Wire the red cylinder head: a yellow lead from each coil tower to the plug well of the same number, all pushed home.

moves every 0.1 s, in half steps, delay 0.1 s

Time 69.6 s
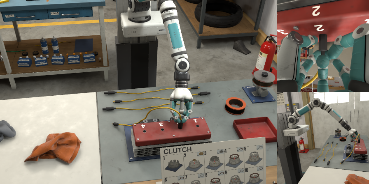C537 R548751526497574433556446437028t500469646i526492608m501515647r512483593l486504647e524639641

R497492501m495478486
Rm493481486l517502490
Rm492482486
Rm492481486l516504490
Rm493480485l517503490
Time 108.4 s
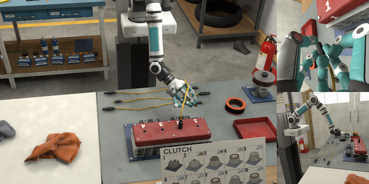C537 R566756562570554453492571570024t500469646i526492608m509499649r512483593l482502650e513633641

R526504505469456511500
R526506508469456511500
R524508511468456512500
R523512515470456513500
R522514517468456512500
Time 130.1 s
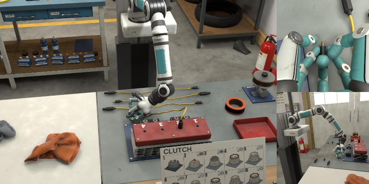C537 R490785570431572503561556556027t500469646i526492608m509509651r512483593l488495651e519660630

R512434501484506487500
R519438501479508481500
R523444501477510477500
R526452500477510477500
R527460499477512477500
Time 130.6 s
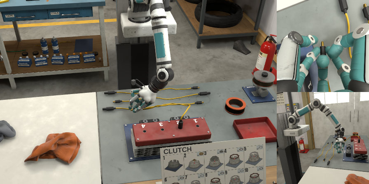C537 R495770570442581493572555542027t500469646i526492608m509509651r512483593l487496651e517642637

R529466500478512476500
R529468500479512474500
R529470500479512474500
R531474501479512474500
R531476501479512474500
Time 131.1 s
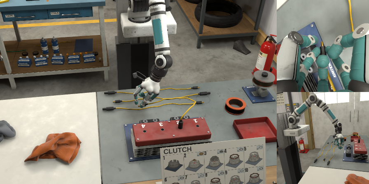C537 R504762569461590481587543522027t500469646i526492608m509509651r512483593l487497651e514628645

R532478499481514475500
R533480498482514473500
R533482498483512472500
R532484499483514472500
R533486498483514472500
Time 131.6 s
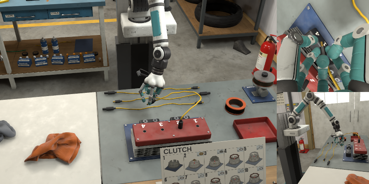C537 R514757568480593468597523504027t500469646i526492608m510508650r512483593l487497651e513621652

R534488499486514471500
R534490499486514471500
R535492497486514471500
R535494497488514471500
R535494494489514469500
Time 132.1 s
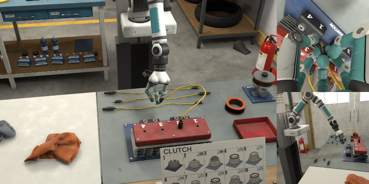C537 R525754567499590456599496489027t500469646i526492608m510507650r512483593l487498651e512617655

R535498494488514468500
R538500494488514468500
R536504493489514469500
R534508492493512471500
R532512488494510472500
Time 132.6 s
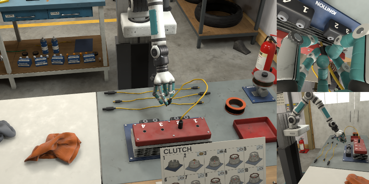C537 R536754564518583446591466478027t500469646i526492608m510507650r512483593l486498651e512618654

R531514482492510473500
R527522477492510476500
R524526475493506478500
R513516484494502487500
R502502497
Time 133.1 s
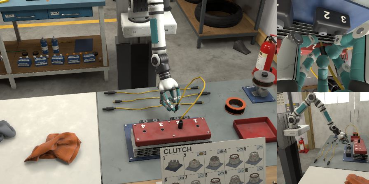C537 R544760557530574440580446474027t500469646i526492608m510507650r512483593l486498651e514625647

hold
hold
hold
hold
hold
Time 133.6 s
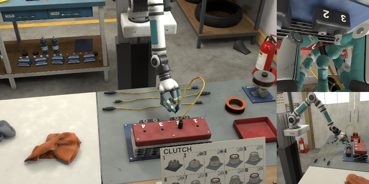C537 R545760557531573439579445474027t500469646i526492608m511507650r512483593l485498651e514626647

hold
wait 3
R497500501
hold
Re503498492
R499498502e503494488
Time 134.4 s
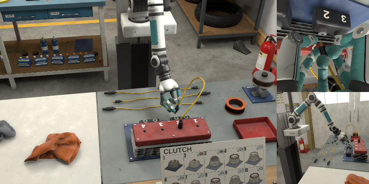C537 R545760557531573439579445474027t500469646i526492608m511506650r512483593l484498651e514627646

Re504494486
Re504494486
Re504494483
Re505492482
Re504492479
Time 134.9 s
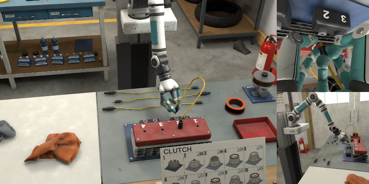C537 R545760557531573439579445474027t500469646i526492608m511506650r512483593l484498651e514625643

Re504492479
Re504492479
Re503494481
Re505494482
Re505494482
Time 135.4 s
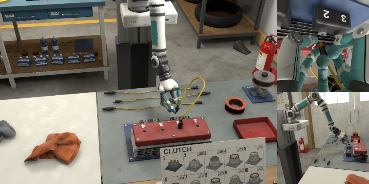C537 R545760557531573439579445474027t500469646i526492608m511506650r512483593l484498651e516622638

Re504494483
Re503496485
Re504496486
Re503496488
Re502496489
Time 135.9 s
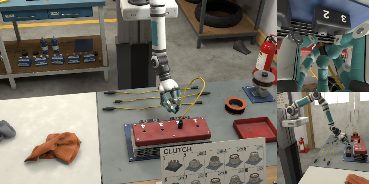C537 R545760557531573439579445474027t500469646i526492608m511506650r512483593l484498651e517620633

Re503498492
Re501498496
R499496502e502498497
hold
hold
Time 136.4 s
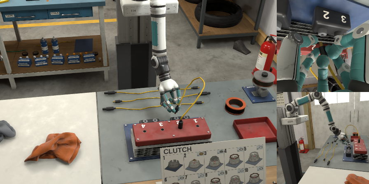C537 R545760557531573439579445474027t500469646i526492608m511506650r512483593l484498651e517619631

R496496502
hold
hold
hold
hold
R503504499506512492500
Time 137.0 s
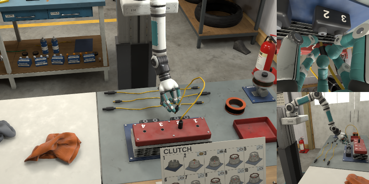C537 R545760557531573439579445474027t500469646i526492608m511506650r512483593l484498651e517619631

R505510496509522482500
R505512496510524481500
R501510498510524481500
R498510499508520484500
R497508501505514489500
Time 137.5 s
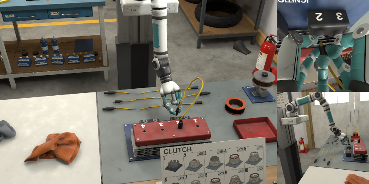C537 R546763556530574440563437455027t500469646i526492608m511506650r512483593l484498651e518622631

R499502502503508492500
R499498502
R497498501500500500500
hold
hold
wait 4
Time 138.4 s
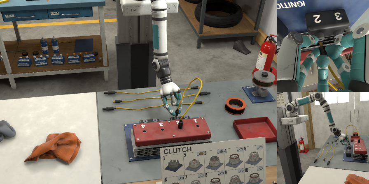C537 R546764556530574440559436451027t500469646i526492608m511506650r512483593l484498651e518623630

R499502502
R500506500
R499508497
R498506499
R499506502
R499506502
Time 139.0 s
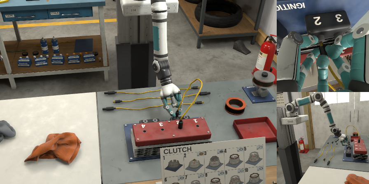C537 R546766555530574440559436451027t500469646i526492608m511506650r512483593l484498651e518625630

hold
hold
hold
hold
hold
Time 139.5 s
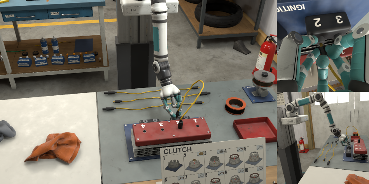C537 R546767555530574439559436451027t500469646i526492608m511506650r512483593l484499651e519626630

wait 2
R496504502
R493508503
R493510503
R496512502
hold
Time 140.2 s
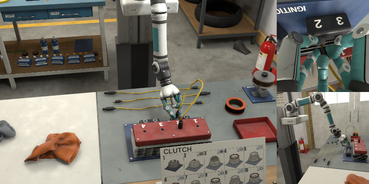C537 R546768555530573439559435451028t500469646i526492608m511508651r512483593l484501651e518627629

hold
hold
hold
R493508503
R491510503
hold
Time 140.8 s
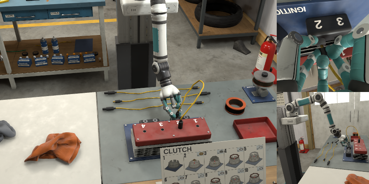C537 R546768555531573439559435451028t500470646i526492608m511508651r512483593l484502651e518627629

R494510501
R497512498t500500501
R497510498
Rt500497501
R494510498t500496501l514499494
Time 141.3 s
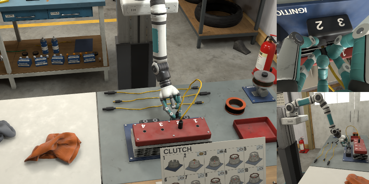C537 R546769555531573439559435451026t500472646i526492608m512509651r512483593l485503651e518628629

Rt500494501
hold
R494510501
hold
R494510501
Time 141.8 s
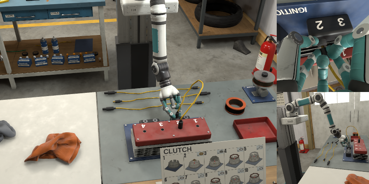C537 R545769555531573439559435452027t500471645i526492608m512508651r512483593l485502650e518628629

hold
R494512498
R492514497
R491514496t500498502
R491516499t500497502
R491516503t500497503
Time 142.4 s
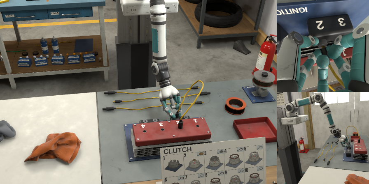C537 R545769555531573439559435452027t500472645i526492608m513509651r512483593l486503650e518628629

Rt500494503
R496514502t500492503
Rt500488503
hold
hold
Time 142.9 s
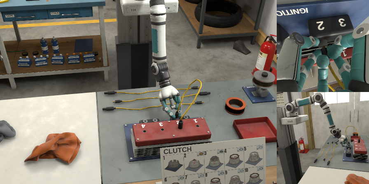C537 R545769555531573439559435452027t500473645i526492608m513509652r512483593l486503650e518628629

hold
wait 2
R494508501
R496502499
R496502499
hold
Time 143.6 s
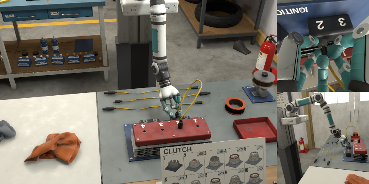C537 R545769555531573439559435451028t500471645i526492608m514508651r512483593l486501650e518628629

hold
Rt500499501m503511501l491494501
Rt500500501m502512501l491493501
Rt500501501m500513501l491491501
Rm500513500l492496500
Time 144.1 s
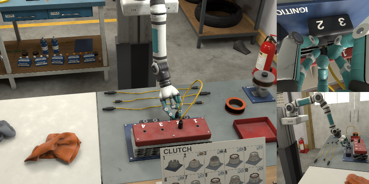C537 R545769555530574440559436451029t500473645i526492608m515513651r512483593l483497650e518628629

Rt500496502m501504499l498501499
Rt500493502m501497499l501503499
Rt500490502m501493499
Rt500487502m500493499
Rt500486502l501501500
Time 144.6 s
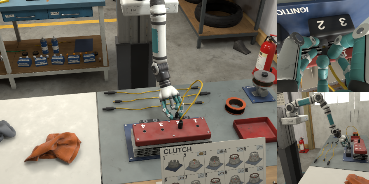C537 R545769555530574439559436451032t500473645i526492608m516519651r512483593l478495650e518628629

Rt500486503
Rt500487504
Rt500489505
R497504505502498501500t500491506
R497496505497488508500t500493506
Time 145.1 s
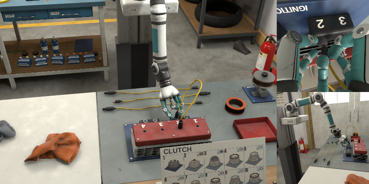C537 R545769554530574439559435451033t500470645i526492608m516515650r512483593l479496650e518628629

R501486503493476514500t500494505
R500482500492470516500t500496503
R500482500492470516500t500501499
R502478501490470515500t500504497m499502499l499499499
R503476499490472515500t500504497m499503498l499497498
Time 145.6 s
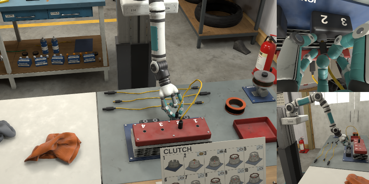C537 R546766555534574442574441468035t500465650i526492608m516515650r512483593l479496650e516625629

R500484500493482510500t500502498m500505498l498497498
R499494502m500504498l498497498
hold
hold
R498494499
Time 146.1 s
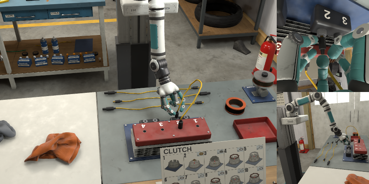C537 R546763554536574443582446482034t500469647i526492608m514519647r512483593l477493647e515623630

R499492497
R499492497
hold
hold
R498498503
Rm494492500l510503500
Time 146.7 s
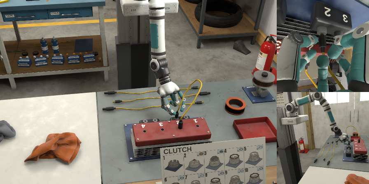C537 R547762554536574443582446482035t500469647i526492608m514519647r512483593l477493647e516622630

Rm493491500
Rl510503500
Rm492489496l513504497
Rm493491496l511503496
Rm495493497
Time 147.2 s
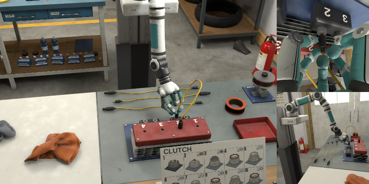C537 R547762554536574443582446481026t500469647i526492608m507509647r512483593l489496647e516622630

Rm492490495l512504494
Rm489487492l517507491
Rm488487491l517508490
Rm486485487l519509487
Rm484485485l520511485
Rm483485485
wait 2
R496516507
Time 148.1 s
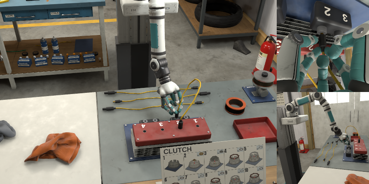C537 R547761554536574443582446482025t500469647i526492608m507507647r512483593l491496647e516622630

R493530510
R491540513m496493495l507502495
R490548515m496486491l514498491
R490554515m497481490l521494489
R491558518
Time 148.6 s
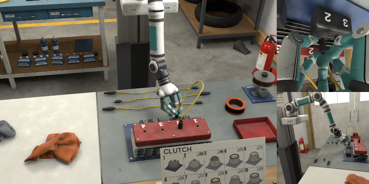C537 R546765554537572442581445483029t500469647i526492608m501515648r512483593l485505647e515626629

R492550519l523492490
R494548516m500478491
R496548514
hold
hold
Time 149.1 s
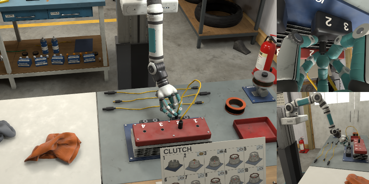C537 R545767555538570440581443484030t500469647i526492608m499518647r512483593l482507647e515628628

hold
R499528509
R502508501
R504492498
R502484497
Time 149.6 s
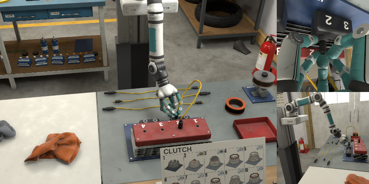C537 R546765554537572441581444483028t500469647i526492608m502514647r512483593l485502647e515626629

R499488502m494486491l518499490
Rm491489491l515503490
Rm490490491l514504490
Rm491489490l515503490
Rm492488490l515502490
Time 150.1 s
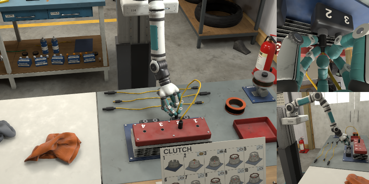C537 R547763553536574443582446482025t500469647i526492608m509505646r512483593l492494646e515624629

Rl516502489
hold
Rm506509501l490497501
Rl489498501
Rm505510500l489499500
Rm505510500l489499500
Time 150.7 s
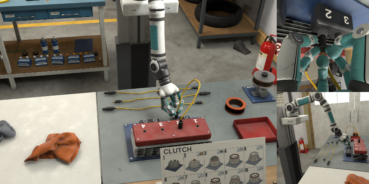C537 R546763553536574443582446482028t500469647i526492608m512508645r512483593l488491645e515623630

Rm503510500l491500500
Rm501507501l494501501
Rm499504501
Rl500501501
Rm499500501
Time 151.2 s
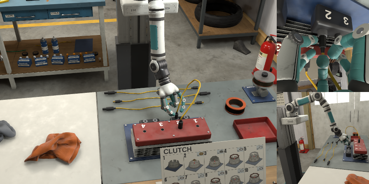C537 R546763554536574443582446481035t500469647i526492608m515520646r512483593l477492647e515623630

hold
Rl500501500
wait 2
R488494518
R475492538
R464486555
R456482567
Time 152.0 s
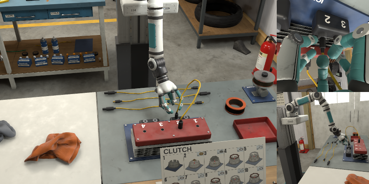C537 R543762559536574443582446482035t500469647i526492608m515520647r512483593l477493647e514621630

R452478572
R452474572
R456468569
R457466568
R459466562
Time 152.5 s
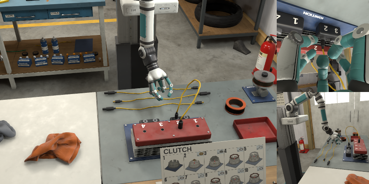C537 R531755578536574443582446482035t500469647i526492608m515520647r512483593l477493647e507610633

R465468553
R473474540
R481480528
R489490517
hold
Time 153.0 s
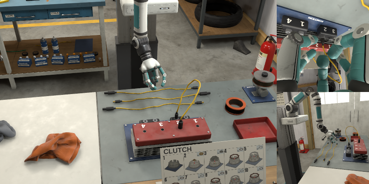C537 R523748589536574443582446482035t500469647i526492608m515520647r512483593l477493647e500601638

hold
R499498502
R499496502
R501492503498492503500
R503488502494482508500
R508490503488470514500
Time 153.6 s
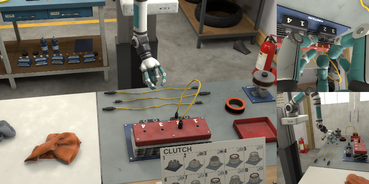C537 R523748589537574444583447484035t500469647i526492608m515520647r512483593l477493647e500600638

R511494505485462519500
R516496506483456522500
R518498505480452523500
R520502506478450522500
R520506506480452520500
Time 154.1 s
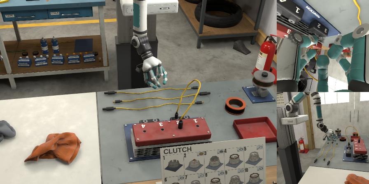C537 R528747590543574448590463523035t500469647i526492608m515520647r512483593l477493647e500600639

R522508507478452519500
R523508508478452519500
R523508508476452518500
R522508507476452518500
R522510507476452518500
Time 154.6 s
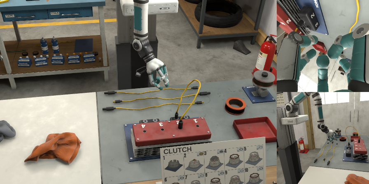C537 R534749592552572455573489567035t500469647i526492608m515520647r512483593l477493647e501603637

R524510507475454517500
R524512507473454516500
R523512508473452516500
R524512507471452514500
R526512508472452513500
